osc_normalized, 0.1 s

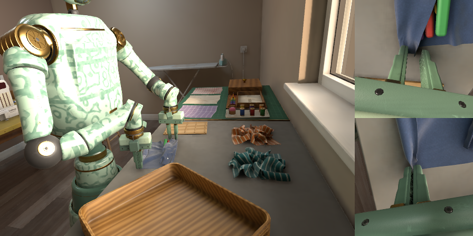R 291 -111 19, 0 -1 -100, 96 29 0, 2. L 345 154 20, -1 0 -100, -100 -1 1, 19. Base. Camera 670 -792 454, -28 90 -33, 96 27 -8

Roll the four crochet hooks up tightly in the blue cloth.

[0.000, 0.000, 0.000, 0.000, 0.000, 0.000, 1.00, 0.000, 0.000, 0.000, 0.000, 0.000, 0.000, 0.65, 0.000, 0.000, 0.000]
